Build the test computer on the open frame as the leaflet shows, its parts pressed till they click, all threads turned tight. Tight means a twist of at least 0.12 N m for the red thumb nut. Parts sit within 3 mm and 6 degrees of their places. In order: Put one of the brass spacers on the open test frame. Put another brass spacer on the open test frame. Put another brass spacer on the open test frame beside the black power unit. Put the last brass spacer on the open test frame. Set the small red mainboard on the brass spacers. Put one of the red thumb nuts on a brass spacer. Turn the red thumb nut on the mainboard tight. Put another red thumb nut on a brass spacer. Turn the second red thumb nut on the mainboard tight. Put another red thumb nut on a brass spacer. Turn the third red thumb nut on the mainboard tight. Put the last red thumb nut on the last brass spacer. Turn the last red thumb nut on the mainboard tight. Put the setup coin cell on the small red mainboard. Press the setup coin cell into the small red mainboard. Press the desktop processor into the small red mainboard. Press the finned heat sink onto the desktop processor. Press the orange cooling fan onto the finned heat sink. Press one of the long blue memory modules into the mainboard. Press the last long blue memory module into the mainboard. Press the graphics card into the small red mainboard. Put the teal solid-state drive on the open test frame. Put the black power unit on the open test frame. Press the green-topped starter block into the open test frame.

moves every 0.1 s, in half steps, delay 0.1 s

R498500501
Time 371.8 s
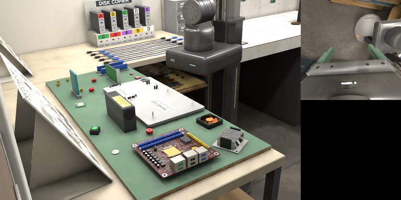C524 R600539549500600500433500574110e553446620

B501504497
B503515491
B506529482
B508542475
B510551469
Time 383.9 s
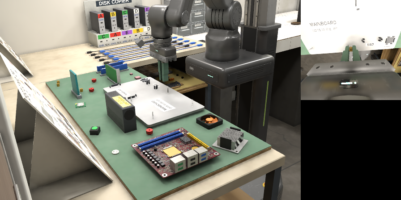C524 R510601519500600500450500587010e544458537

R510516497
hold
R500502500
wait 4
R499500503
hold
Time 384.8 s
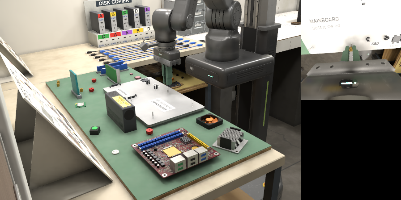C524 R513604518500600500450500587010e544460533

R499500503
hold
hold
R501498502
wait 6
R501504502
R501508502
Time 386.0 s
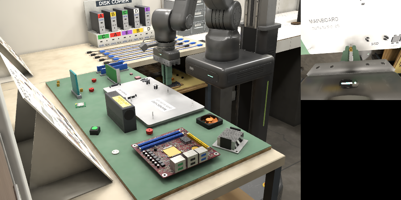C524 R512604518500600500450500587010e544460533

R501514502
R501518502
R501520502
R501520502
R501520502
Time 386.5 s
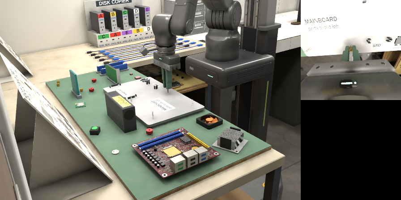C524 R513610518500600500450500587010e540463529

R501518502
R501512502
R500506500
hold
hold
R501500502500500500512
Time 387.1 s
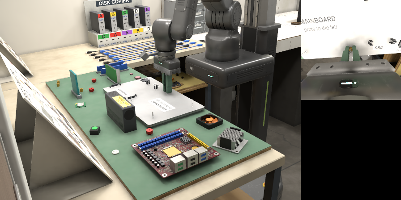C524 R512613518500600500450500587010e538465526

hold
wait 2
R501500502
hold
hold
R501488502
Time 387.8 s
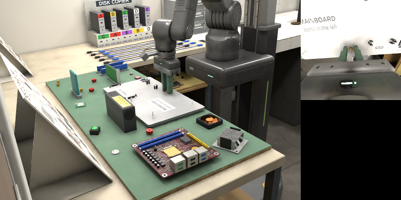C524 R512613518500600500450500587022e538465526

R499474503
R490460506
R476454511500498500500
R452460521500496500500
R430470531500494500506
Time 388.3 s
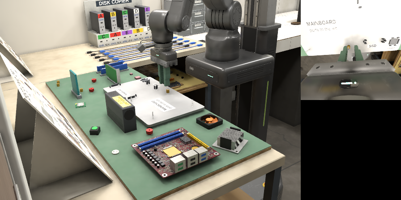C524 R509604520500600500449500586022e541460533

R413484538500492500500
R408496541500490500500
R405502543500490500500
R404504541501490502500
R404504541501488502500
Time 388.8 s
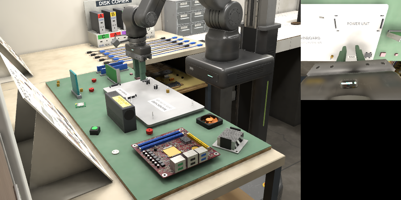C524 R484602530501600499442501582028e530462542

R407504542501488502500
R407502542501488502500
R406502540501486502500
R406502540500486500500
R408502541500488500500
